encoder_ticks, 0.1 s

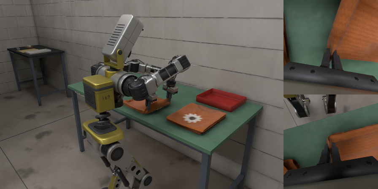R joints 109 6 -121 113 -82 49 94, 312 39 856, -2 15 -99, -9 98 15, 8. L joints 88 7 -101 62 89 -87 -119, 524 50 856, -1 15 -99, -10 98 15, 7. Torso joints 374. Base. Camera -564 -1053 1506, 56 74 -36, 79 -61 -2
3290,2116,677,3332,1117,2600,3119,8,3049,2128,901,2753,3063,1061,698,7,374,0,0,2048

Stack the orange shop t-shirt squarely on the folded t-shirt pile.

3320,2115,720,3328,1172,2646,3091,8,3080,2172,926,2816,3069,1052,714,5,374,0,0,2048
